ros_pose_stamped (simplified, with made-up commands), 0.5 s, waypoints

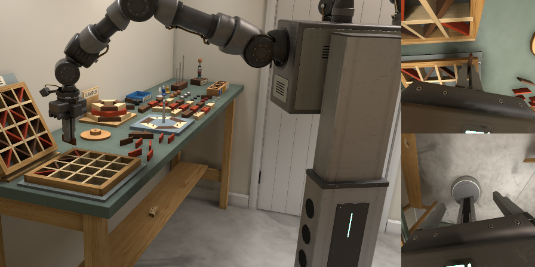R 367 -121 303, 0 0 -100, 0 -100 0, 110. L 123 833 78, 4 2 -100, 73 -68 1, 6. Base. Camera -1171 665 505, 93 -18 -30, -18 -98 5
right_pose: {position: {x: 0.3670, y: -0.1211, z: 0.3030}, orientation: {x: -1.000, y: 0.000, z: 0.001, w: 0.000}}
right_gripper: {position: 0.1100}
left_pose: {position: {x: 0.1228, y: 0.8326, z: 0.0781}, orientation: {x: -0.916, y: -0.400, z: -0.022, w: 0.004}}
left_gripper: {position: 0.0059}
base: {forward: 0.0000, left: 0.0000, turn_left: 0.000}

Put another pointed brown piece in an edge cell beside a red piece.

right_pose: {position: {x: 0.3672, y: -0.1206, z: 0.3030}, orientation: {x: -1.000, y: 0.000, z: 0.000, w: 0.000}}
left_pose: {position: {x: -0.0397, y: 0.8339, z: 0.0786}, orientation: {x: -0.982, y: -0.183, z: -0.037, w: 0.008}}
left_gripper: {position: 0.0000}
base: {forward: -0.0001, left: 0.0000, turn_left: 0.000}
